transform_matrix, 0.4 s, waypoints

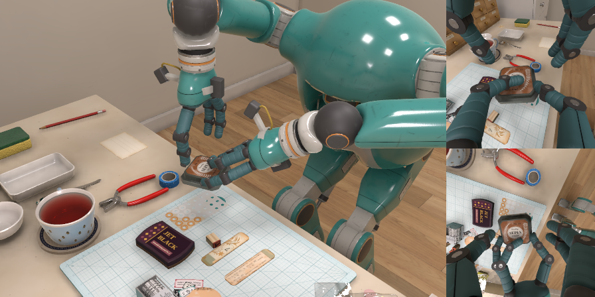R 600 23 153, 0 -1 -100, -93 -36 0, 85, tips 0 -52 146, 12 51 147, -12 51 147. L 590 56 118, 37 -76 -53, -93 -36 -12, 35, tips 0 29 144, 12 -3 139, -12 -44 147. Camera 1029 552 590, -56 -62 -55, -74 68 -1
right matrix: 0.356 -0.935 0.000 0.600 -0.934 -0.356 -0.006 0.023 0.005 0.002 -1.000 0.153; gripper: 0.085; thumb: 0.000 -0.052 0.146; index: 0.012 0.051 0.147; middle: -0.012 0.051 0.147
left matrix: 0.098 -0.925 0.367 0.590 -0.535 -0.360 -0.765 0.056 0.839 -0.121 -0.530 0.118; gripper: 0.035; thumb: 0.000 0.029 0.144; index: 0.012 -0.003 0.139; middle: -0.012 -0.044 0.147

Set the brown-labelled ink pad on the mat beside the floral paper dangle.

right matrix: 0.356 -0.935 -0.001 0.600 -0.935 -0.356 -0.005 0.027 0.004 0.002 -1.000 0.148; gripper: 0.086
left matrix: 0.063 -0.946 0.318 0.581 -0.540 -0.300 -0.786 0.057 0.839 -0.122 -0.530 0.118; gripper: 0.020; thumb: 0.000 -0.004 0.131; middle: -0.012 0.005 0.132
